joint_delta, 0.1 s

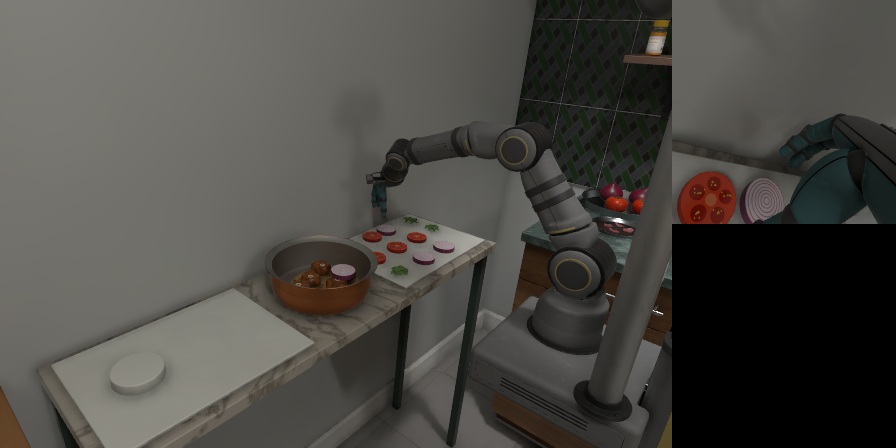R joints -1 29 -2 82 -30 40 52, 616 -56 99, 1 -1 -100, 82 -57 1, 67, tips 13 0 105, 18 79 106, 3 79 106. Torso joints 452. Base. Camera -152 936 586, 63 -67 -40, -72 -69 2

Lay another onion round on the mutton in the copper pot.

R540523498452524515463502t500499500i500501500m500501500 B500500500
